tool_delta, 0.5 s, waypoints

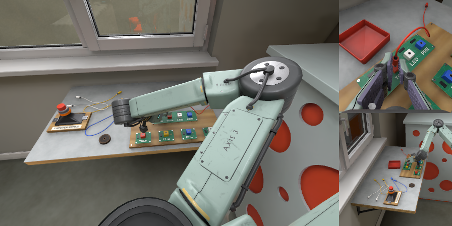R -12 458 450, 50 62 60, 79 -4 -62, 10. Camera 528, 0 72 70, 100 0 0

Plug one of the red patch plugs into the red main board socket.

R488500510500500500490
